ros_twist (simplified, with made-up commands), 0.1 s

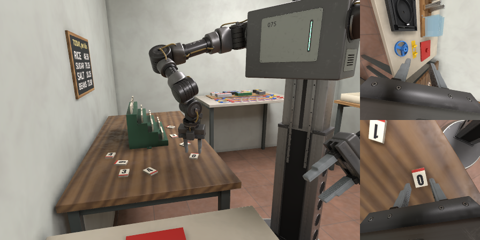R 367 -269 40, -16 -13 -98, -59 81 -1, 48. L 492 265 150, 72 -39 -57, 34 -50 79, 47. Base. Camera 983 407 419, -61 -75 -25, -77 64 -4

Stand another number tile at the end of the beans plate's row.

right_twist: {linear: {x: 0.000, y: 0.000, z: 0.000}, angular: {x: 0.00, y: 0.00, z: 0.00}}
right_gripper: {position: 0.048}
left_twist: {linear: {x: 0.000, y: 0.000, z: 0.000}, angular: {x: 0.00, y: 0.00, z: 0.00}}
left_gripper: {position: 0.047}
cmd_vel: {linear: {x: 0.000, y: 0.000}, angular: {z: 0.00}}
